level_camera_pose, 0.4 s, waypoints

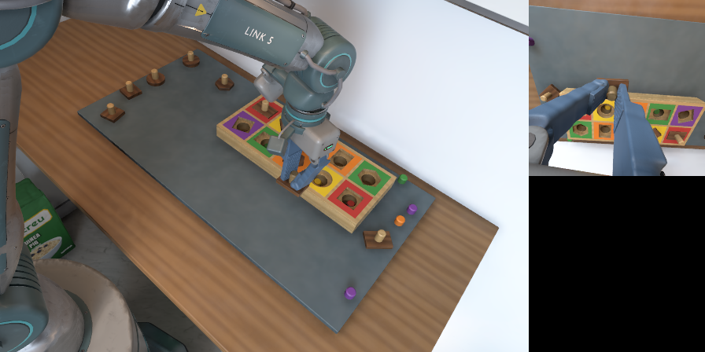R 96 541 443, 0 100 0, -60 0 80, 15. Base. Camera 659, 7 78 63, 100 -9 0
R524635361500600500440500580015 B500500500

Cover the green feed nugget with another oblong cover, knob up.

R516637391499600501441499581012
